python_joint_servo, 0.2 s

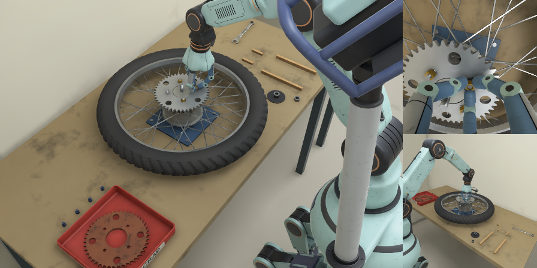R joints 0 23 92 5 51 -169, 522 18 148, 7 7 -100, -97 25 -5, 10, tips 0 -12 146, 11 6 146, -12 7 146. Torso joints 194. Base. Camera -168 777 1083, 44 -49 -75, -76 -66 -1
arm.servo_j([-0.001, 0.407, 1.601, 0.092, 0.883, -2.951])
arm.gripper.move(0.010)
arm.move_thumb(0.000, -0.012, 0.146)
arm.move_index(0.011, 0.006, 0.146)
arm.move_middle(-0.012, 0.007, 0.146)
torso.move(0.194)
base.move(0.000, 0.000, 0.000)

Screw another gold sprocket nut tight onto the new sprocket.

arm.servo_j([-0.002, 0.409, 1.601, 0.088, 0.883, -2.654])
arm.gripper.move(0.000)
arm.move_thumb(0.000, -0.007, 0.144)
arm.move_index(0.006, 0.002, 0.144)
arm.move_middle(-0.005, 0.004, 0.143)
